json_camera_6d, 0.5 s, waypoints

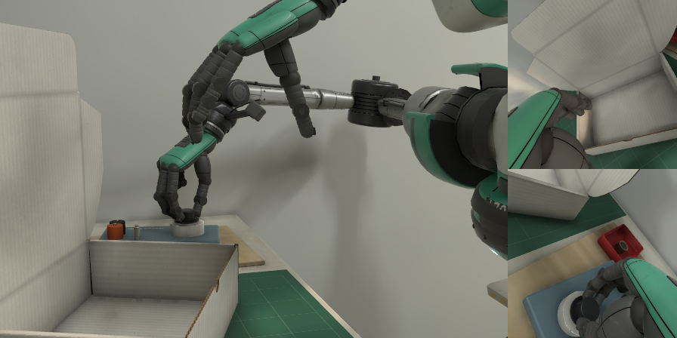R -114 72 1012, 2 99 15, -79 11 -61, 21, tips 17 29 124, 24 65 125, 6 65 124, -10 43 56, -22 42 51. L -2 -43 619, 1 99 16, 99 -4 16, 96, tips 15 12 123, 21 -106 124, 4 -106 125, -13 -107 122, -28 -104 102. Base. Camera 296, -1 -99 -15
{"right": {"position": [-0.114, 0.072, 1.012], "rotation": [0.619, 0.105, -0.778, -0.785, 0.105, -0.610], "gripper": 0.021, "thumb": [0.017, 0.029, 0.124], "index": [0.024, 0.065, 0.125], "middle": [0.006, 0.065, 0.124], "ring": [-0.010, 0.043, 0.056], "little": [-0.022, 0.042, 0.051]}, "left": {"position": [-0.002, -0.043, 0.619], "rotation": [-0.163, -0.153, 0.975, 0.986, -0.036, 0.160], "gripper": 0.096, "thumb": [0.015, 0.012, 0.123], "index": [0.021, -0.106, 0.124], "middle": [0.004, -0.106, 0.125], "ring": [-0.013, -0.107, 0.122], "little": [-0.028, -0.104, 0.102]}, "base": [0.000, 0.000, 0.000]}

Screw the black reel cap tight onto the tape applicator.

{"right": {"position": [-0.116, 0.074, 1.013], "rotation": [-0.406, 0.126, -0.905, -0.914, -0.048, 0.403], "gripper": 0.006, "thumb": [0.020, 0.063, 0.109], "index": [0.021, 0.048, 0.119], "middle": [0.005, 0.049, 0.117], "ring": [-0.010, 0.043, 0.056], "little": [-0.021, 0.041, 0.051]}, "left": {"position": [-0.003, -0.043, 0.620], "rotation": [-0.163, -0.152, 0.975, 0.986, -0.036, 0.160], "gripper": 0.096, "thumb": [0.015, 0.012, 0.123], "index": [0.021, -0.106, 0.124], "middle": [0.004, -0.106, 0.125], "ring": [-0.013, -0.107, 0.122], "little": [-0.028, -0.104, 0.102]}, "base": [0.000, 0.000, -0.001]}
